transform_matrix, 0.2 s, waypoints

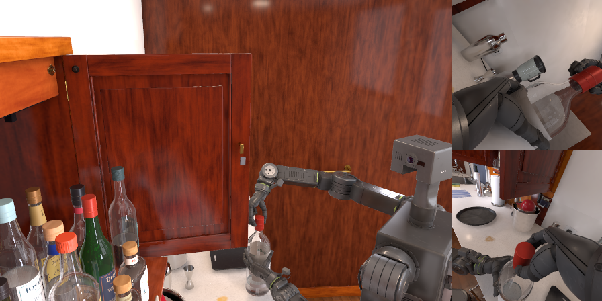R 572 71 1220, -41 15 -90, 35 94 0, 30, tips 13 20 104, 20 63 105, 5 62 105, -8 34 49, -18 33 44. L 568 80 1094, 61 -73 31, -76 -65 0, 81, tips 13 16 101, 18 -87 105, 4 -86 106, -10 -86 103, -23 -88 85. Camera -124 1041 1888, 63 -71 -31, -75 -67 0
right matrix: -0.841 0.349 -0.414 0.572 0.313 0.937 0.154 0.071 0.442 0.000 -0.897 1.220; gripper: 0.030; thumb: 0.013 0.020 0.104; index: 0.020 0.063 0.105; middle: 0.005 0.062 0.105; ring: -0.008 0.034 0.049; little: -0.018 0.033 0.044
left matrix: -0.203 -0.762 0.614 0.568 0.235 -0.647 -0.725 0.080 0.950 -0.003 0.311 1.094; gripper: 0.081; thumb: 0.013 0.016 0.101; index: 0.018 -0.087 0.105; middle: 0.004 -0.086 0.106; ring: -0.010 -0.086 0.103; little: -0.023 -0.088 0.085

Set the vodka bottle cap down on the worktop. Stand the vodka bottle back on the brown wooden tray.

right matrix: -0.853 0.312 -0.419 0.570 0.280 0.950 0.139 0.071 0.442 0.001 -0.897 1.225; gripper: 0.016; thumb: 0.013 0.033 0.101; index: 0.019 0.055 0.104; middle: 0.005 0.056 0.103; ring: -0.008 0.035 0.048
left matrix: -0.204 -0.757 0.620 0.567 0.235 -0.653 -0.720 0.080 0.951 -0.001 0.311 1.094; gripper: 0.074; thumb: 0.011 -0.020 0.107; index: 0.017 -0.065 0.107; middle: 0.004 -0.079 0.106; ring: -0.010 -0.080 0.104; little: -0.024 -0.087 0.087
